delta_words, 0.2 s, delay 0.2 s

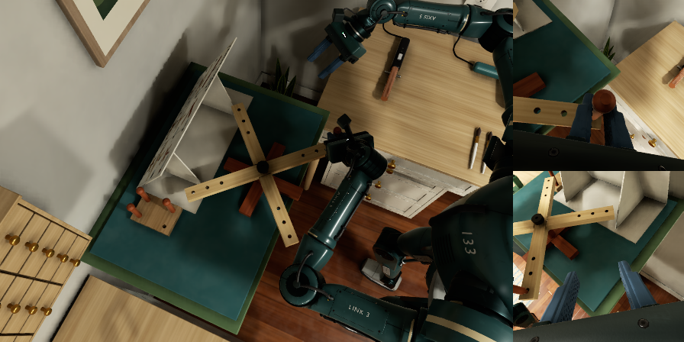R 151 900 664, -67 67 -32, -43 0 90, 51. L 195 960 483, -19 71 68, 97 1 25, 15. Base. Camera 1117, -1 93 37, 100 2 0

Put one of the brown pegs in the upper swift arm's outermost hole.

R right 0 L left 2 down 4 near 1 tipaway 0 close 15 B500500500
